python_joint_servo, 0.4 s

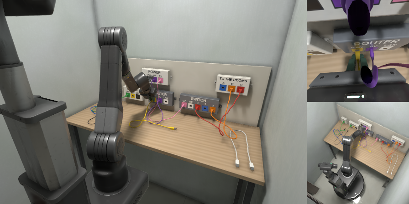R joints -19 34 98 -41 17 54, 645 106 93, 60 0 -80, 2 -100 1, 13. Torso joints 371. Base. Camera -345 -433 555, 81 43 -39, 46 -89 -2
arm.servo_j([-0.335, 0.588, 1.711, -0.718, 0.298, 0.946])
arm.gripper.move(0.013)
torso.move(0.371)
base.move(0.000, 0.000, 0.000)

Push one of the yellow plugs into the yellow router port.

arm.servo_j([-0.331, 0.599, 1.695, -0.712, 0.297, 0.936])
arm.gripper.move(0.000)
